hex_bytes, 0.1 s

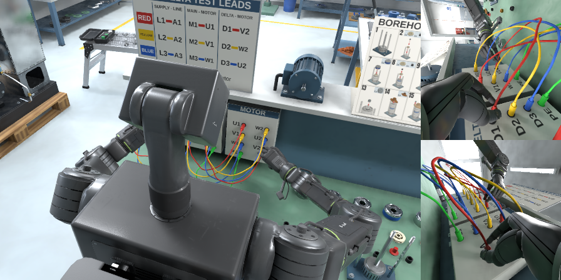R 204 773 914, -25 47 84, -65 -73 22, 6, tips 12 26 105, 13 52 105, 5 36 62, -8 34 55, -18 33 50. L 18 682 977, 23 69 68, -95 0 32, 6, tips 12 -26 105, 13 -53 105, 5 -36 62, -8 -34 55, -18 -33 50. Base. Camera 889, 1 61 79, 100 -2 0

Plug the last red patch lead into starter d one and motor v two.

800800800800800800FFF800800800800800800800800800800800800800800800800800800800800800FFF800800800800800800800800800800800800800800800800800800
